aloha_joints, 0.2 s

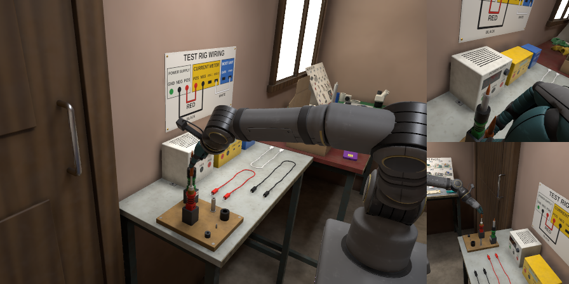R joints 93 -44 92 107 6 44 103, 526 35 201, 50 5 -86, 9 -100 0, 0, tips 13 30 104, 14 48 105, 6 37 58. Torso joints 460. Base. Camera 206 676 559, 36 -85 -38, -91 -40 5
[1.619, -0.772, 1.610, 1.867, 0.106, 0.769, 1.805, 0.00, 0.013, 0.030, 0.104, 0.014, 0.048, 0.105, 0.006, 0.037, 0.058, 0.460, 0.000, 0.000, 0.000]

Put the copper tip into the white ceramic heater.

[1.622, -0.776, 1.615, 1.870, 0.108, 0.764, 1.808, 0.00, 0.013, 0.035, 0.103, 0.013, 0.043, 0.105, 0.005, 0.037, 0.059, 0.460, 0.000, 0.000, 0.000]
